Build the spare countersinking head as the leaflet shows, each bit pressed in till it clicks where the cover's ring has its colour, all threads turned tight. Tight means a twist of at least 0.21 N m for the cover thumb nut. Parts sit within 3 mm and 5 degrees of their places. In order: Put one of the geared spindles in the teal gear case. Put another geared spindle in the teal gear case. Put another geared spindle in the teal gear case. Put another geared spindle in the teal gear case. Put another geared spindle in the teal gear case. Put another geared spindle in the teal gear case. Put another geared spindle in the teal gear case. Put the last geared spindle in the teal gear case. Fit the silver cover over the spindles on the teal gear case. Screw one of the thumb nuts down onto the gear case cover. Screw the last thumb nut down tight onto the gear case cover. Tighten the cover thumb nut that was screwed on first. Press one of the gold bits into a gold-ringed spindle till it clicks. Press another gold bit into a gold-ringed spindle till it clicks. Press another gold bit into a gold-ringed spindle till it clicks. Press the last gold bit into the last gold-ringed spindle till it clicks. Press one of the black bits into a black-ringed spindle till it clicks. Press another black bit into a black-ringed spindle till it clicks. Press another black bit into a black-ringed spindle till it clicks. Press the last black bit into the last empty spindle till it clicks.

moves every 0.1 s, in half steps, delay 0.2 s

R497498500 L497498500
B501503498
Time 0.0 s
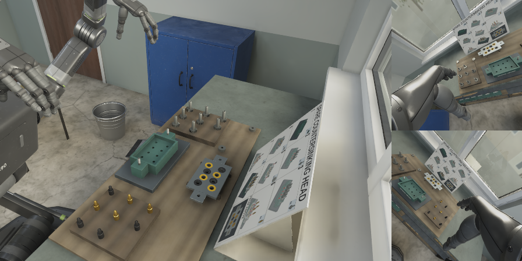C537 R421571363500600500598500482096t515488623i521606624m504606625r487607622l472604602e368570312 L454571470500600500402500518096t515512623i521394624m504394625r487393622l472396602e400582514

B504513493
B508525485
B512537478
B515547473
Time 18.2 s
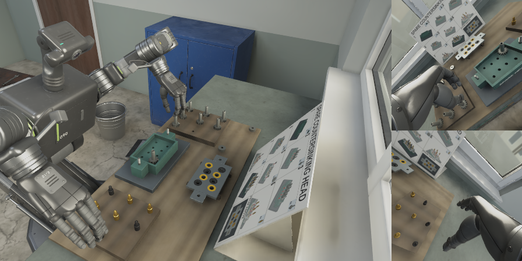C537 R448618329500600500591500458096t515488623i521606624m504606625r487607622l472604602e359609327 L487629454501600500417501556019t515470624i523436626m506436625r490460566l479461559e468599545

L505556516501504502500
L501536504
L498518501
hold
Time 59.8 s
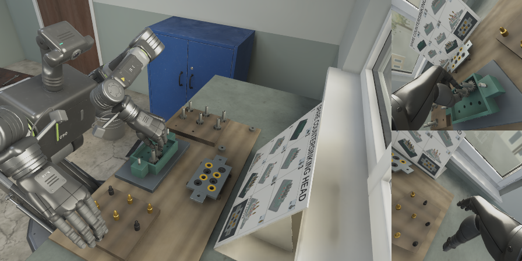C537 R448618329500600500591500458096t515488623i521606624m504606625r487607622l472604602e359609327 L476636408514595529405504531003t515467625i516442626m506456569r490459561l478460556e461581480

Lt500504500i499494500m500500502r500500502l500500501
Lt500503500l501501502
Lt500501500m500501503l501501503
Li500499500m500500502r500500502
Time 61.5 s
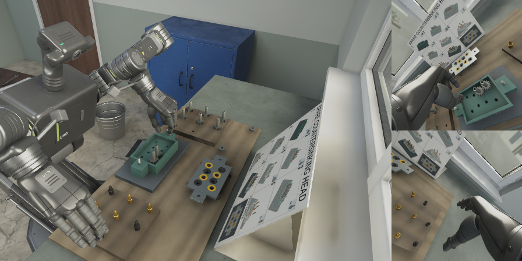C537 R448617329500600500591500458096t515488623i521606624m504606625r487607622l472604602e359609327 L483624417502600503409500541010t515471625i515436626m506457574r490460566l478461559e469584507

hold
L500498503
hold
hold
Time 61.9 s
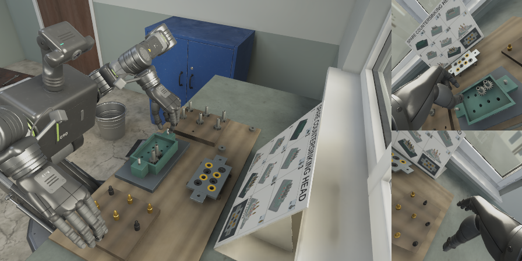C537 R448618329500600500591500458096t515488623i521606624m504606625r487607622l472604602e359609327 L483624418500600500409500542010t515471625i515436626m506457574r490460566l478461559e470584507

L501498504
hold
hold
hold
Lt500501500i500498500m500500501
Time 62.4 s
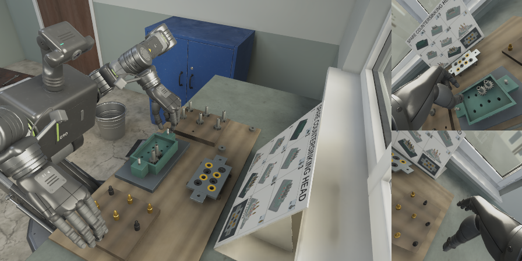C537 R448618329500600500591500458096t515488623i521606624m504606625r487607622l472604602e359609327 L483624418500600500409500542010t515471625i515435626m506457574r490460566l478461559e470584508

Lt500510502i500488502m499499511
Lt500524502i502475502m498488532
Lt500535499i505466499m497458547
Lt500532497i507472497m500446539
Li507483496m502451518
Li504493498m503472502
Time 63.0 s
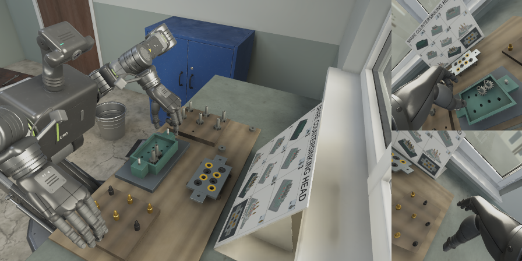C537 R448618329500600500591500458096t515488623i521606624m504606625r487607622l472604602e359609327 L483624418500600500409500542063t515498626i518406627m504434617r490460566l478461559e470584508

Lm501488499
hold
hold
L513500515t500490501i500509501m500506500
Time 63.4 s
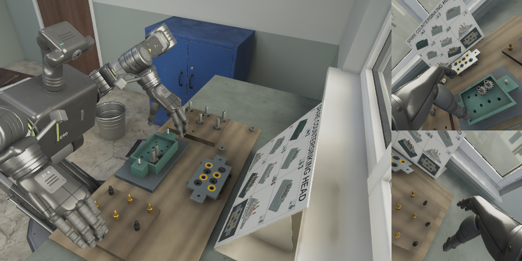C537 R448618329500600500591500458096t515488623i521606624m504606625r487607622l472604602e359609327 L483624418500600500409500542096t515512623i524394624m506394625r490460566l478461559e470584508

L528500529t500485501i500515501m500512500
L540500538t500485501i500514501m500512500e507512534
L543498538t500488500i500512500m500512500e506510535
L543498538t500487500i500512500m500512500
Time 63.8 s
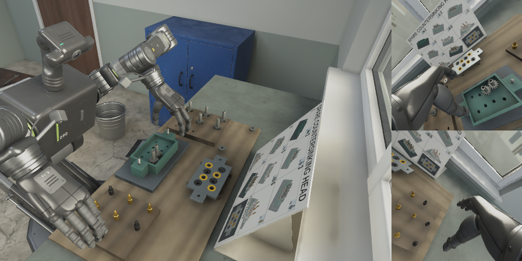C537 R448618329500600500591500458096t515488623i521606624m504606625r487607622l472604602e359609327 L488624422500600500409500542077t515498624i524408625m506405625r490460566l478461559e471586512

L541500539t500486500i500511500m500512500
L541500539t500487500i500512500m500512500
L543498538t500490500i500512500m500512500
L541498537500502500500t500491500i500512500m500512500
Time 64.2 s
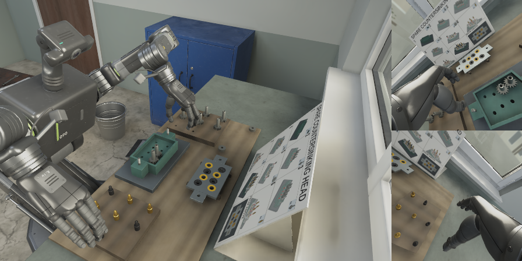C537 R448618329500600500591500458096t515488623i521606624m504606625r487607622l472604602e359609327 L496625429500600500409500542048t515483624i524422626m506419625r490460566l478461559e472589519

L543500538t500491500i500506500m500512500
L541500539t500492500i500506500m500505500
L541498539t500497500m500506500e500512527
L543498538i500502500m500502500e499510526
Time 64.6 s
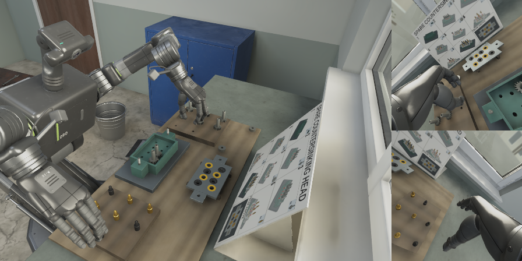C537 R448618329500600500591500458096t515488623i521606624m504606625r487607622l472604602e359609327 L506625437500600500410500543024t515472625i524434626m506433626r490460566l478461559e473593525

L541498537t500498499i500502499m500504499r500499499l501500499
L541498537t500499499m500501499r500499500l501500500
L541500539t500497499i500502499m500502499r500500499l500500499
L541500539r500500498l500500498
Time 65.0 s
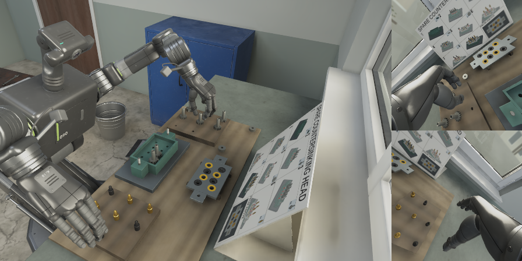C537 R448617329500600500591500458096t515488623i521606624m504606625r487607622l472604602e359609327 L513625444500600500410500543019t515470624i524437625m506436625r490460565l479461559e473595530

L541500539i500501500r500500497
L541502537500502500500l500500498
L537506535r500499498
L534512530e501514514
